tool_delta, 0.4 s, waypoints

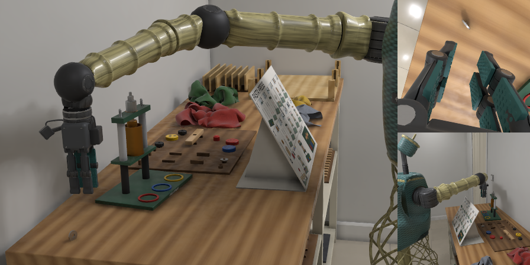R -277 504 1388, 1 100 0, 12 0 99, 30. Base. Camera 643, -1 27 96, 100 4 0

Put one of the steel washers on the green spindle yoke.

R510493529500500535504 B500500500
